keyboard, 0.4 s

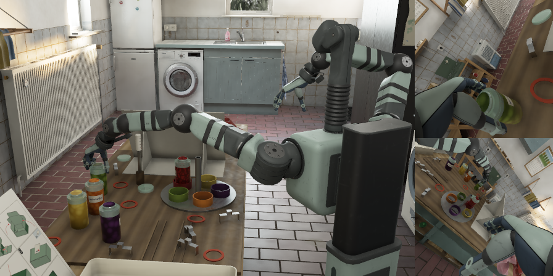R 299 387 1522, 1 100 0, -97 1 23, 81, tips 13 -10 103, 18 89 104, 3 90 105, -11 90 102. L -402 605 1481, 0 100 0, 89 0 -46, 74, tips 13 4 104, 20 -82 105, 6 -83 106, -8 -33 56. Base. Camera 720, 0 31 95, 100 0 0

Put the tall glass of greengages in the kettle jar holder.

L> f1 x10 thumb 0 -6 0 index 0 5 0 middle 0 4 0
